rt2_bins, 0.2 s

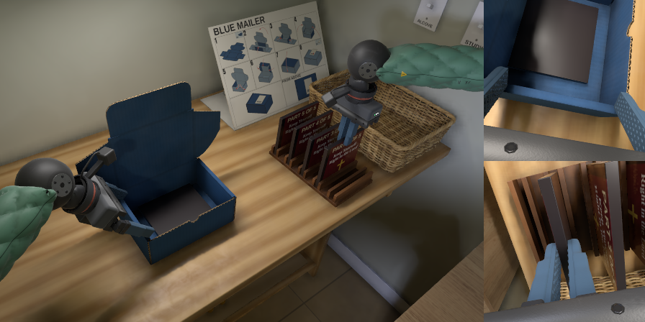R 684 -466 142, 0 0 -100, 100 6 0, 9. L 783 51 100, 1 -65 -76, -100 -1 0, 110. Base. Camera 242 228 751, 57 -48 -67, -59 -80 7

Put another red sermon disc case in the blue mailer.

0 128 137 159 128 127 128 255 128 128 128 128 128 128 0 128 128 128
